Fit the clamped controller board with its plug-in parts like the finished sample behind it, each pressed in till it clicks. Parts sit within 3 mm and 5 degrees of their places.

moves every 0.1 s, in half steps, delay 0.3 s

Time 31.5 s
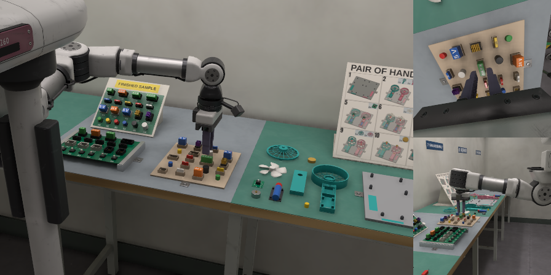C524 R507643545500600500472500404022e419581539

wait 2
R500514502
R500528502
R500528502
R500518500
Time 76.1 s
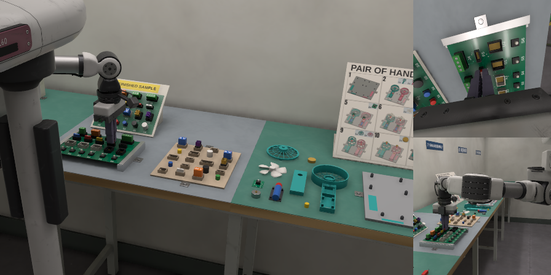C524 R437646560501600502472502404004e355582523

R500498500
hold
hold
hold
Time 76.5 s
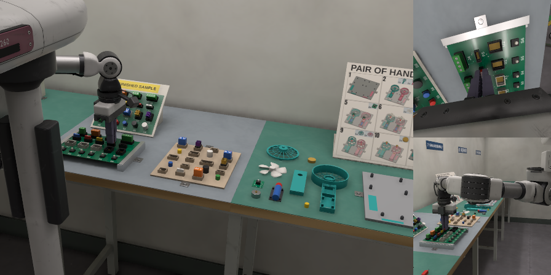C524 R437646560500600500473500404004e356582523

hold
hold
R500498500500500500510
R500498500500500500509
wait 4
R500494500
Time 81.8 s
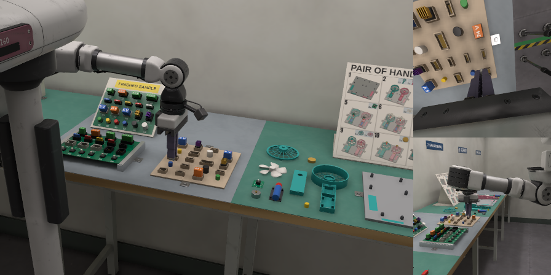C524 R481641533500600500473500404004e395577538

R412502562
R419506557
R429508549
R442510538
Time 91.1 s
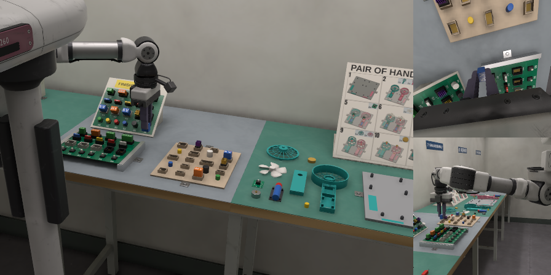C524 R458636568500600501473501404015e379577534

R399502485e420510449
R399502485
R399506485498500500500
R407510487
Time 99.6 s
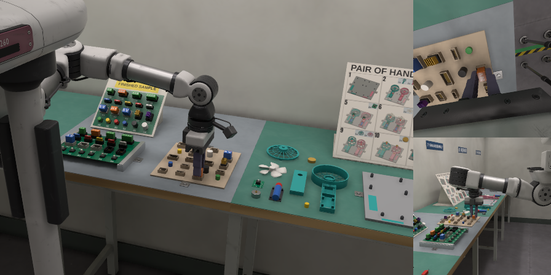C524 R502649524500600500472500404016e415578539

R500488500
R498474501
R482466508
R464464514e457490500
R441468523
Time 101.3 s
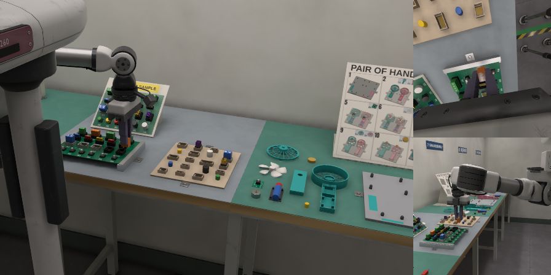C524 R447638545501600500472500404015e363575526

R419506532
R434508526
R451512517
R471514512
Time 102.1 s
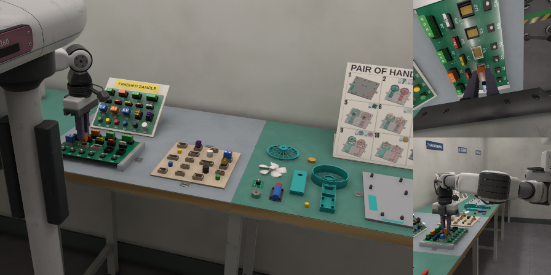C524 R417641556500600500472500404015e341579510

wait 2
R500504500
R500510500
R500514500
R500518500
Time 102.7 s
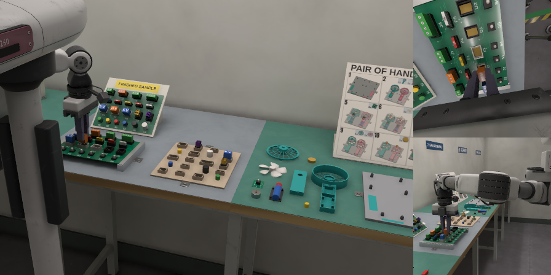C524 R417642556500600500472500404015e341579510

R500522498
R499528498
R499534498
R499538498
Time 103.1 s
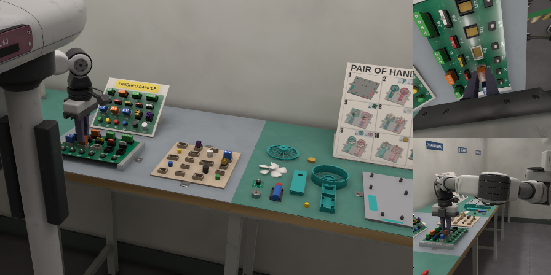C524 R417644556500600501472501404015e341580510

R499534498
hold
R499522498
R500510500
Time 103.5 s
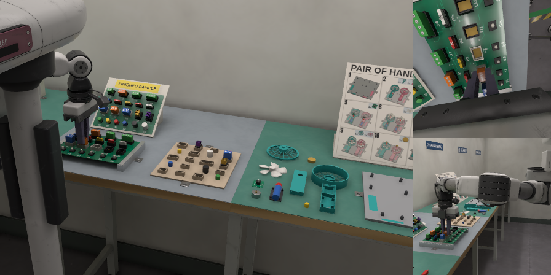C524 R417645556500600502472501404015e341581510

R500502500
R500498500
hold
R500496500498500500500
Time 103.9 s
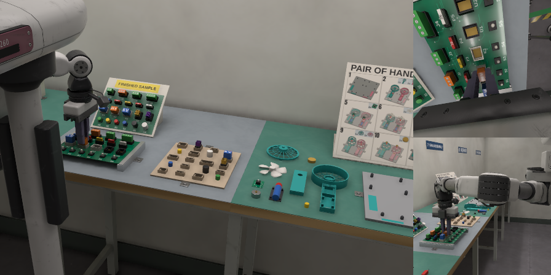C524 R417645556500600501472501404015e341581510

hold
hold
hold
R500500500
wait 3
R500500500500500500510
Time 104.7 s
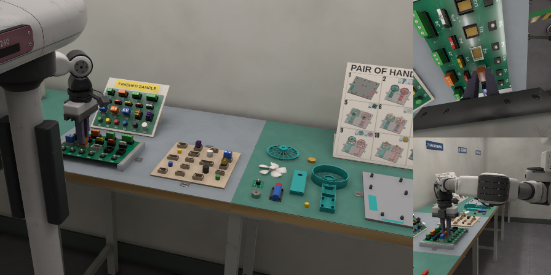C524 R417645556500600500472500404015e341581510

hold
hold
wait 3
R500494500
R500482500
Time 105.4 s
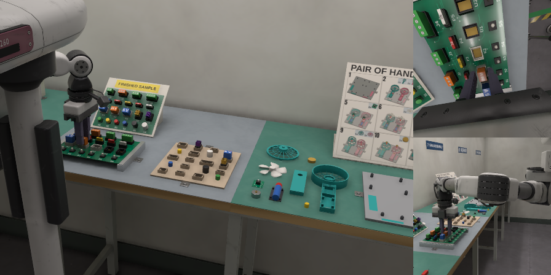C524 R417645556500600500472500404025e341581510

R511474498
R535478498
R560484497
R581488496
R595492495
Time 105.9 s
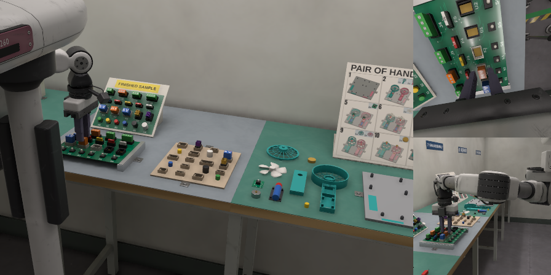C524 R417642556500600500473500404025e342579510

R606496496
R610498495
R612500495
R612500495
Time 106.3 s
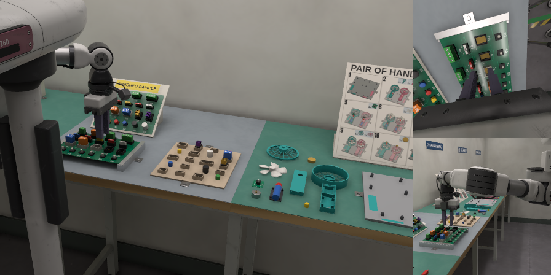C524 R434639556500600500472500404025e353577520

R612500493
R610500493
R610500495
R612500495
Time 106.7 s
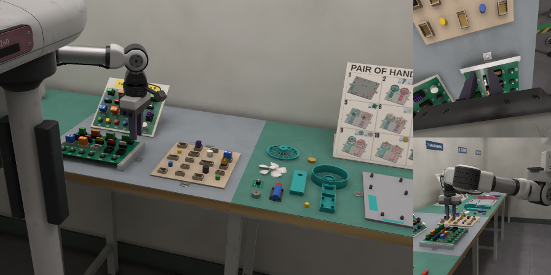C524 R458639555499600500473499404025e373576532

R612500493
R610500493
R610502495
R606506496
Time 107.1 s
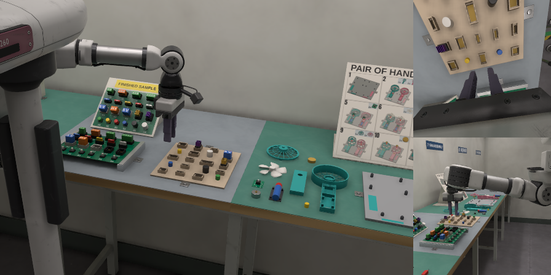C524 R483639554499600499473499404025e396576538

R595508495
R581508494
R564510496
R545514500
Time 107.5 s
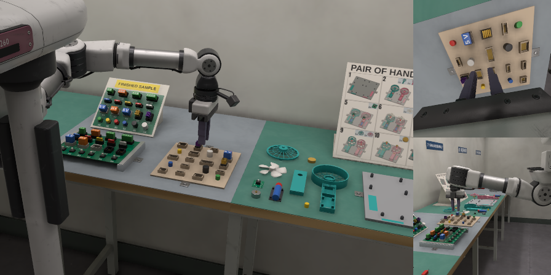C524 R507639553499600499473499404025e420578539

R524514502
R508512500
hold
R500502500
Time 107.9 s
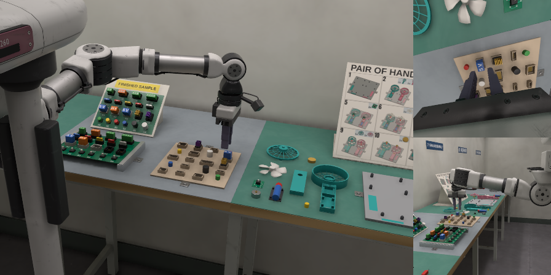C524 R521641552499600499473499404025e435581536

hold
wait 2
R500516500
R498530500
R498530500
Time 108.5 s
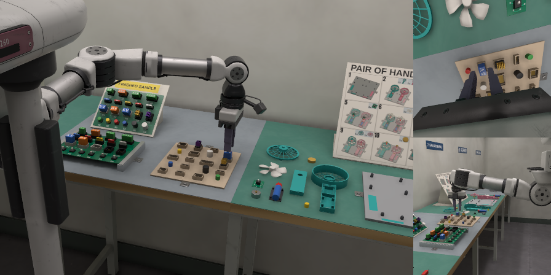C524 R523643553500600500472500404025e436581536

R500520500
hold
hold
R500500500500500500475
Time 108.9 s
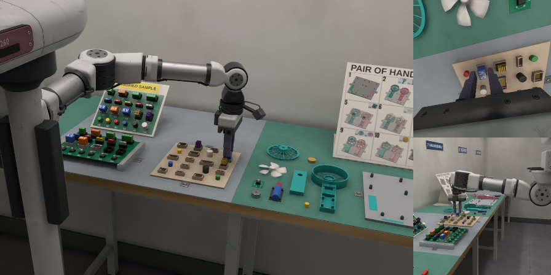C524 R523648553500600500472500404025e435584536

hold
hold
hold
hold
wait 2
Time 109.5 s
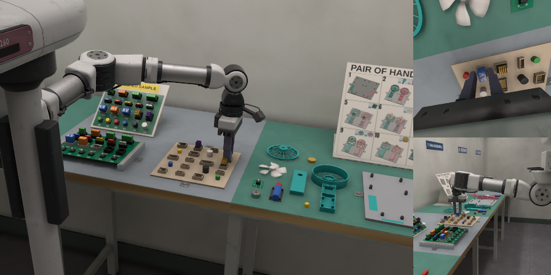C524 R523649552500600500472500404025e435584536

hold
R500488500
R498476500
R484466500
R465464502
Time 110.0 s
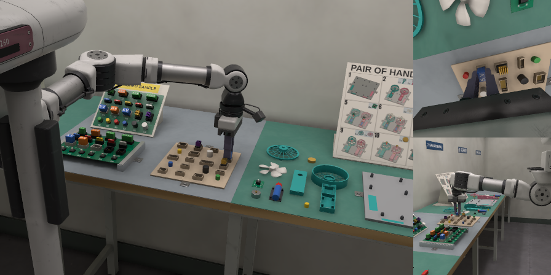C524 R523649552500600500472500404015e435584536

R440468503
R421476502
R409482504
R401488502
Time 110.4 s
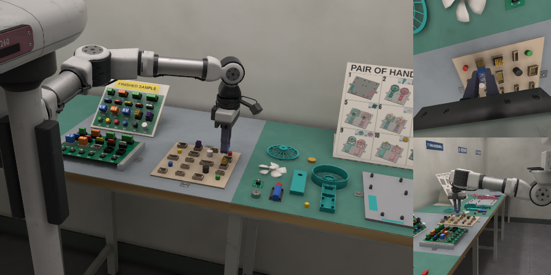C524 R519642553500600500472500404015e431581537

R397494503
R397498503
R397500503
R397500503
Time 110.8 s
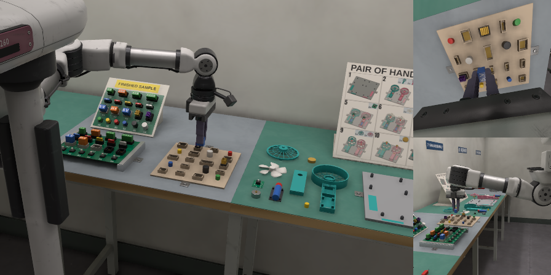C524 R500638553500600500472500404015e412577539

R397500503e402504479
R397500503
R397500503
R399500503
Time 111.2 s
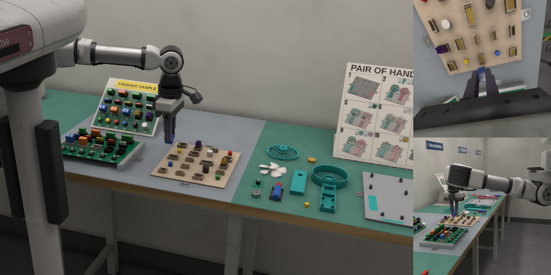C524 R477638553500600500472500404015e389575537

R397502503
R399504503
R407506503
R418506501
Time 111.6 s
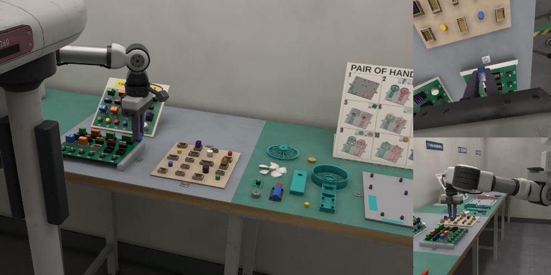C524 R455638553500600500472500404015e369576530

R434508501
R452510501
R473514502
R487514501
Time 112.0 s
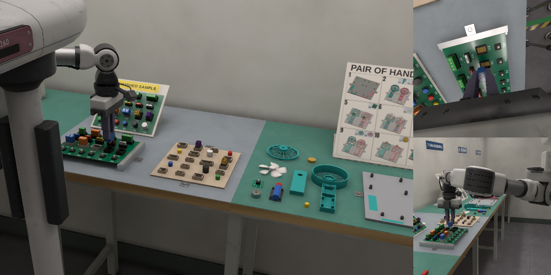C524 R434639553500600500472500404015e352576519

hold
hold
R500500500
hold
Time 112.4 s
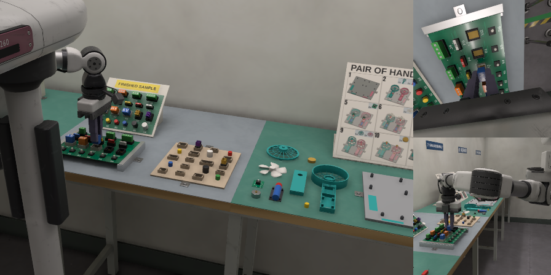C524 R427642553500600500472500404015e347578515

hold
R500506500
R500510500
R500514500
R499518498
R499522498
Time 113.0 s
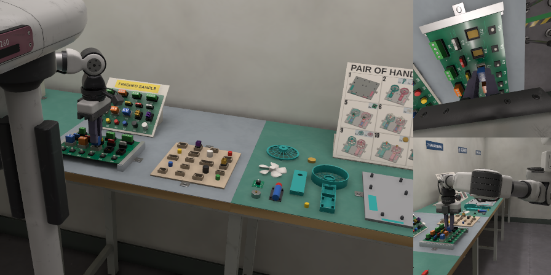C524 R427643553500600500472500404015e347578515

R499528498
R499534498
R499538498
R497540497
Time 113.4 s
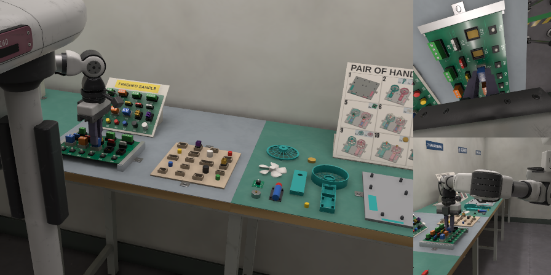C524 R427644553500600501472501404015e347579515

hold
R499522498
R498510500
R500502500
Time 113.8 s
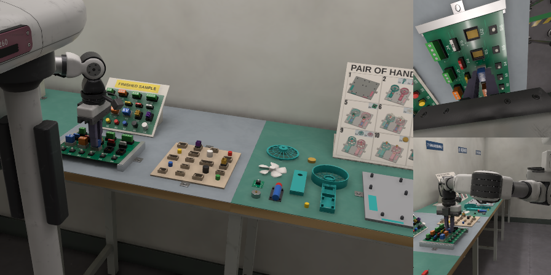C524 R427645553500600501472501404015e347580515

R500498500
R500496500
hold
hold
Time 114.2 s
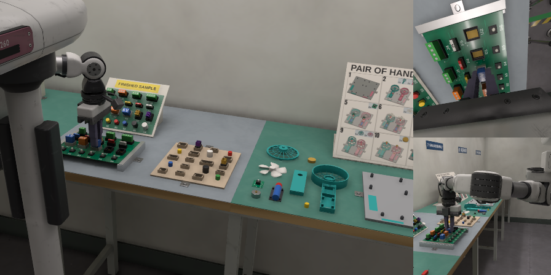C524 R427645553500600501472501404015e347579515

hold
hold
R500500500
hold
hold
hold
R500500500500500500510
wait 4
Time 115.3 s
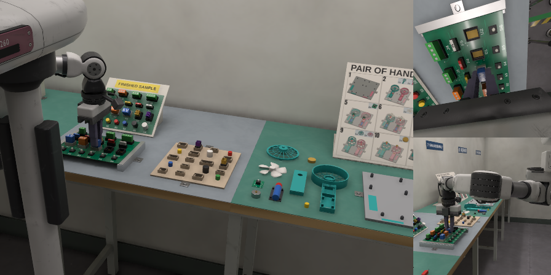C524 R427645553500600500472500404015e347579515

hold
R500494500
R500482500
R511474498
R534476496
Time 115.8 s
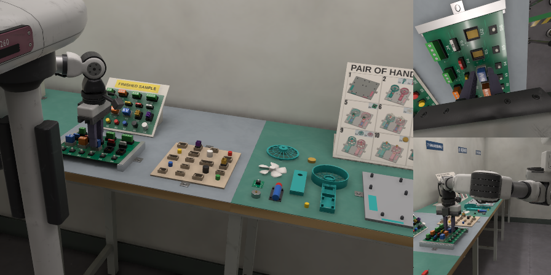C524 R427645553500600500472500404025e347579515

R560484491
R581490488
R595492487
R604496487
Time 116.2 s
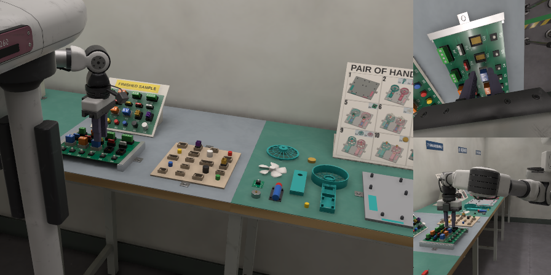C524 R432640553500600500472500404025e349577517

R608498484
R610500484
R612500485
R612500485
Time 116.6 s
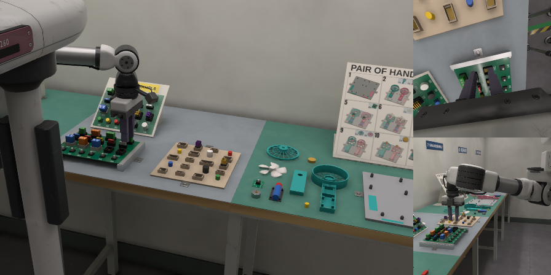C524 R453639550500600500472500404025e365575527

R610500484
R610500484
R610500484
R610502484
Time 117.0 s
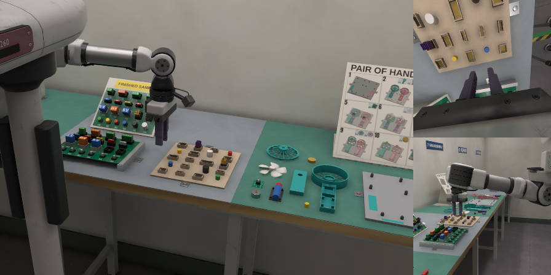C524 R477639547499600500472500404025e387574536

R606506486
R596510485
R581512488
R563512492
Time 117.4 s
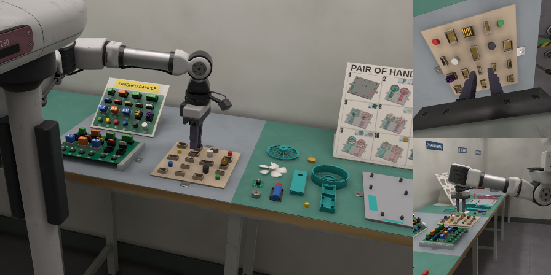C524 R502639544499600500472499404025e410575539

R544514496
R523516497
R508514500
R502508500
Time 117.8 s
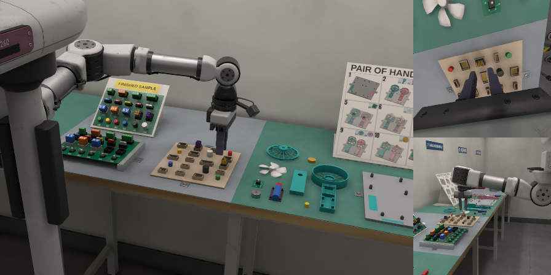C524 R518641542499600500472500404025e428578537

hold
R498500500
hold
hold
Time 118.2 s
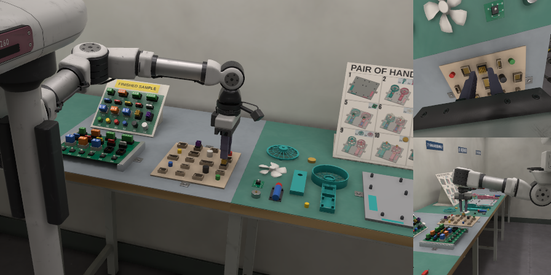C524 R520644542500600500472500404025e431580537

hold
R500512500
R500526500
R500526500
R500516500500498500500
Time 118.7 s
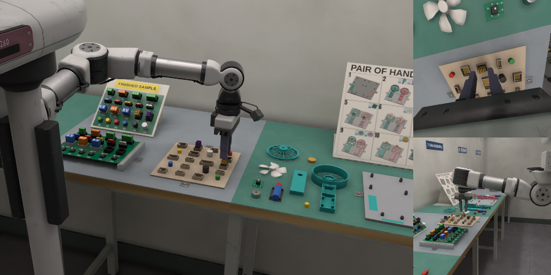C524 R520644542500600500472500404025e431580537

R500508500
hold
hold
R500500500500500500475
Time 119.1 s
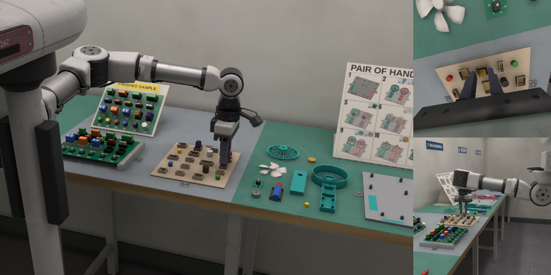C524 R520648542500600500473500404025e431582537

hold
hold
hold
hold
hold
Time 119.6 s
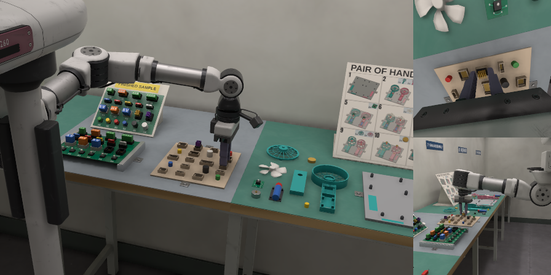C524 R520649542500600500473500404019e431582537

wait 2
R500488500
R496474499
R483466502
R466466504
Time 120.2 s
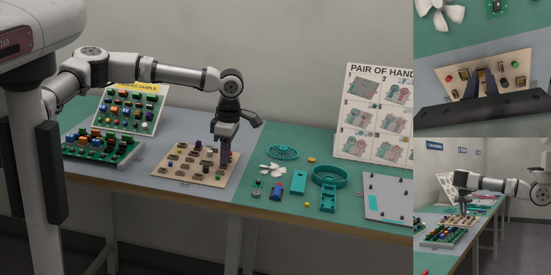C524 R520649542500600500473500404015e431582537

R443470507
R424476509
R409482512
R401488512
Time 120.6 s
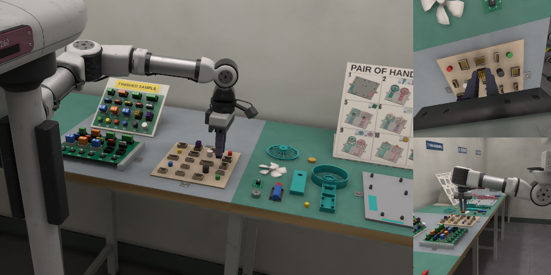C524 R515642543500600500473500404015e427578537

R399494511
R398498513
R398500513
R398500513
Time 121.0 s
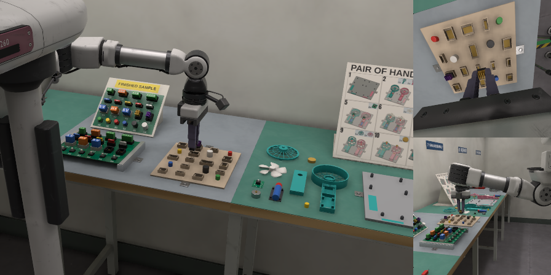C524 R494638545500600500473500404015e408575539

R399500511e405508478
R399502511e406510472
R398502513e410504465
R401504512e411500459
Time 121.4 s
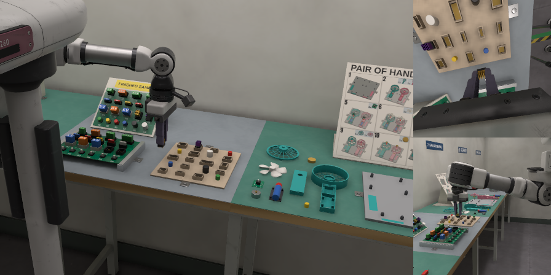C524 R475638547500600500473500404015e386574536

R409506510
R420508510
R437510508
R452510505
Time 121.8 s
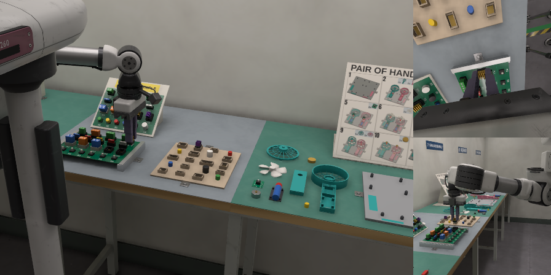C524 R450639549500600500473501404015e366575528

R472512504500502500500
R487512503
R498508501
hold
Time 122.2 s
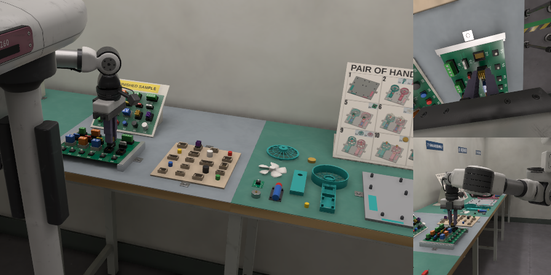C524 R437641551500600500473500404015e354576521

hold
R500500500
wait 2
R500506500
R498510500
R498516500
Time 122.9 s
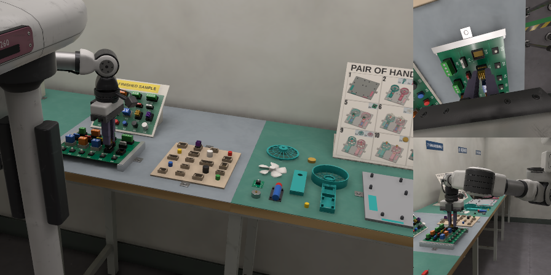C524 R437642551500600500472500404015e353577520

R498522500
R498526500
R498530500
R498526500
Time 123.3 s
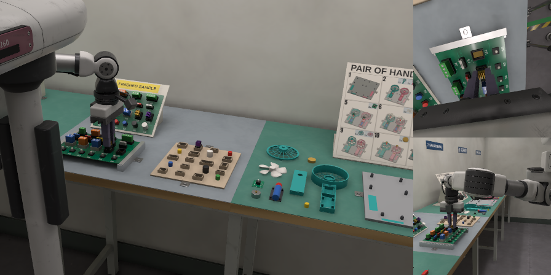C524 R437644551500600501472501404015e353578520

hold
R498518500
R498510500
R500504500
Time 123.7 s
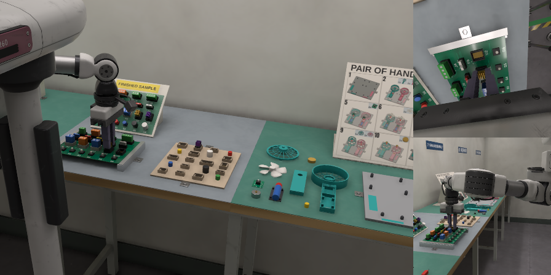C524 R437645551500600501472501404015e353579521

R500498500
hold
hold
hold
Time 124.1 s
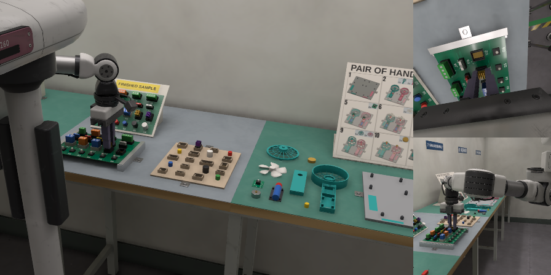C524 R437645551500600501472501404015e353578520

hold
hold
R500498500500500500510
hold
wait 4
